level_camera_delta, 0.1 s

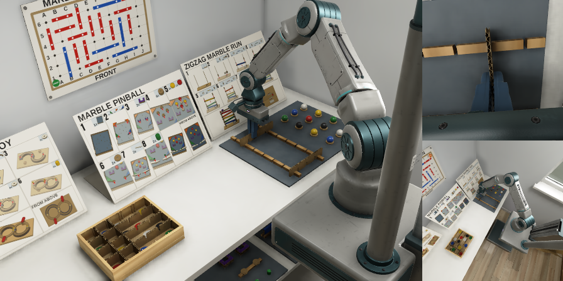R 97 939 1396, -1 100 0, -67 0 74, 3. Base. Camera 1741, -3 57 82, 100 6 0

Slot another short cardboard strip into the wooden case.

R493460492500503500497
